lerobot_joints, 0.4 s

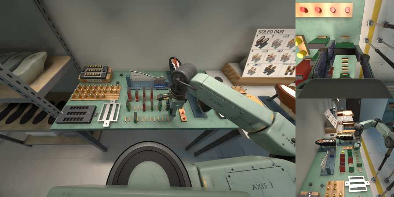R joints 91 95 -75 137 -76 97 -44, 522 -119 82, 1 0 -100, -100 -3 -1, 49. Torso joints 619. Base. Head 1 50. Camera 233 1 543, 64 1 -77, 2 -100 0
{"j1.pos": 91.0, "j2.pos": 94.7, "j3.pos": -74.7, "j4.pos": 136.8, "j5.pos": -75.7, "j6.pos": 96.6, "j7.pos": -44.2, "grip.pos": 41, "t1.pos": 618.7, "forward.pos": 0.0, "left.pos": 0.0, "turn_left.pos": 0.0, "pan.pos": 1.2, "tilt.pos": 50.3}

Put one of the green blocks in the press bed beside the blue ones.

{"j1.pos": 80.0, "j2.pos": 103.1, "j3.pos": -73.3, "j4.pos": 124.3, "j5.pos": -69.7, "j6.pos": 95.7, "j7.pos": -44.3, "grip.pos": 37, "t1.pos": 618.3, "forward.pos": 0.0, "left.pos": -0.1, "turn_left.pos": 0.0, "pan.pos": 1.2, "tilt.pos": 50.3}
